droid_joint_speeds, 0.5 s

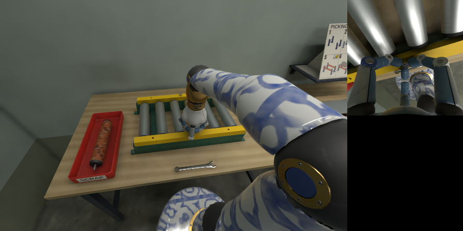R joints -31 -8 -26 117 -4 70 146, 370 13 98, 0 0 -100, -76 -65 0, 14, tips 0 -15 132, 13 8 132, -13 7 132. Torso joints 347. Base. Camera 21 139 555, 71 -10 -70, -14 -99 0

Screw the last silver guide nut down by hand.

[-0.28, -0.01, -0.24, -0.01, -0.04, 0.02, -1.98, 0.87, 0.000, -0.003, 0.002, 0.000, 0.000, 0.000, -0.001, 0.001, 0.002, -0.001, 0.000, 0.000, 0.000]
